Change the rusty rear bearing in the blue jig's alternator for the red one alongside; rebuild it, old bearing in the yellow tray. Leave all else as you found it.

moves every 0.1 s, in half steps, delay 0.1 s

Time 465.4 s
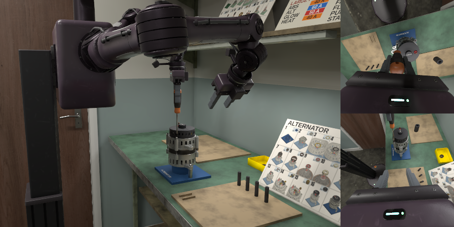C510 R537536482472571565592500540050e493487393 L505542546501600500489500599032e455453598

L497506502500592500500e498484487
L496508501500612500500
L494506499502616499500e494478480
L494506499502616499500
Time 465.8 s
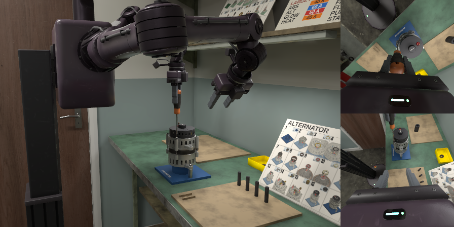C510 R537536482472571565592500540050e493486393 L505542546501600500535500594032e454450597

L496506501500616500500e495478479
L497506499501616502500
L498506501500616500500
L498506504500616500500e491480477
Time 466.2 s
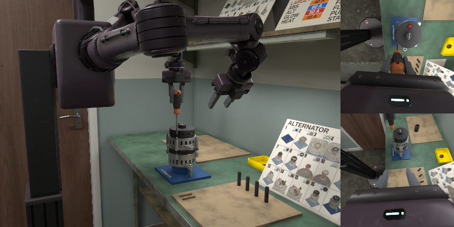C510 R537536482472571565592500540050e493486393 L505542545500600500597500523032e451444592

L496506505500616500500
L496506505501616497500
L495506503502618499500e491476472
L495506503502618499500
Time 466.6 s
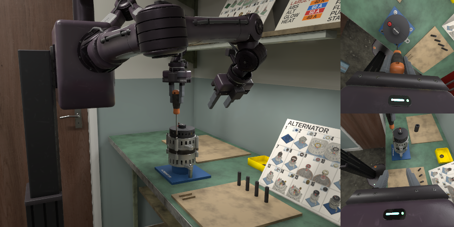C510 R537536482472571565592500540050e493487393 L505542546500600499580500440032e449439589

L496506501502616499500e493478466
L497506502502616499500
L497506502500616500500e501494484
L497506502500616500500e506504498
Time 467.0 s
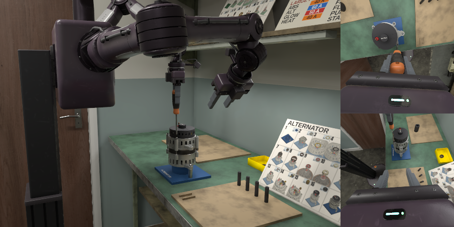C510 R537536482472571565592500540050e493486394 L505542546500600500505500400032e446434582

L497506502500616500500e506504498
L497506502500616500500e506504498
L496506501500616500500e508506502
L496506501500616500500e506504498
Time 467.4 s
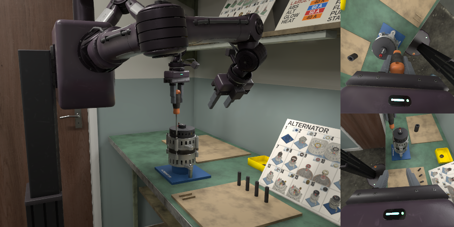C510 R537536482472571565592500540050e493486393 L505542546500600500427500432032e446434581

L496506501500618500500e505502497
L496506501500618500500e508506502
L496506501500616500500e508506502
L496506501498616501500e506504498
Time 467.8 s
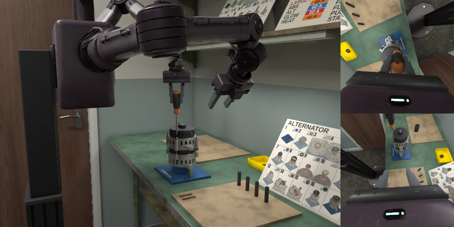C510 R537536482472571565592500540050e493486393 L505542546501600501401501513032e446434581

L496506501498608501500
L496506501500568500500
L496506501500524500500
hold
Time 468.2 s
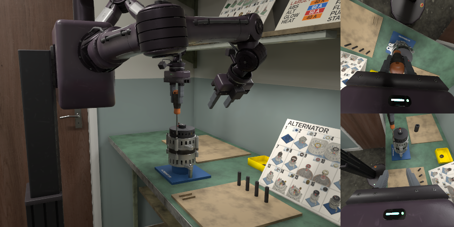C510 R537536482472571565592500540050e493486393 L505542546501600500434500575032e445433580

hold
L496496501498496501500
L496488501498488501500
L496484501500474500500
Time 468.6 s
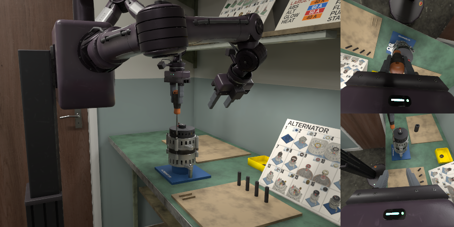C510 R537536482472571565592500540050e493486393 L505542546500600500434500575032e445433580

L496486501500458500500
L496492501500432500500
L497496502499406498500
L497498502499394498500
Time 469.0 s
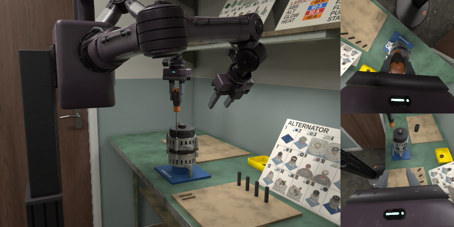C510 R537536482472571565592500540050e493487393 L505540546500600500418500557032e445434582

L497500502500392500500
L498500501500392500500
L497498499500392500500
L496498501500392500500e515520514
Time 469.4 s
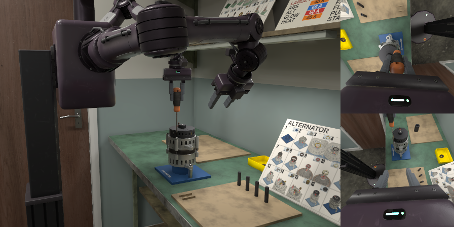C510 R537536482472571565592500540050e493486393 L505540546500600500402500481032e448439589

L496498501500392500500
L496498501500392500500
L497500502500390500500
L497500502499390498500e513522513
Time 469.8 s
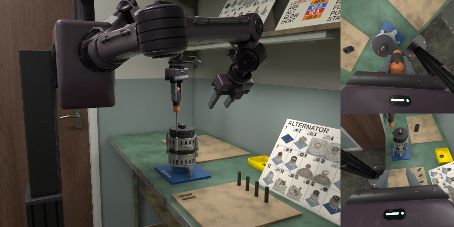C510 R537536482472571565592500540050e493486393 L505540546500600500457500410032e450444593

L496498501499392498500
L496498501500392500500
L496498501500392500500
L497498499500392500500e507508500
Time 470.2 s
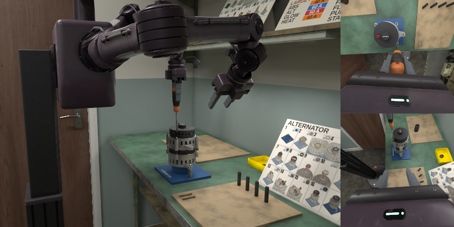C510 R537536482472571565592500540050e493486393 L505540546500600500537500407032e453449597

L496500501500390500500e503498493
L496500501500390500500e505502497
L496498501500392500500e502500496
L497498502500392500500
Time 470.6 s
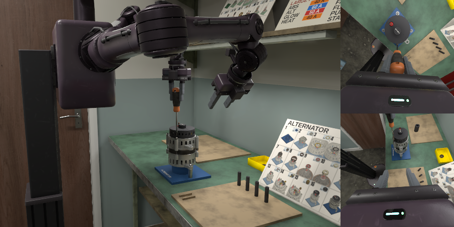C510 R537536482472571565592500540050e493486393 L505540546500600500590500456032e453450597

L497498502500392500500e502500496
L497498502497392499500e502498496
L496498501499398498500e503502498
L496500501500436500500
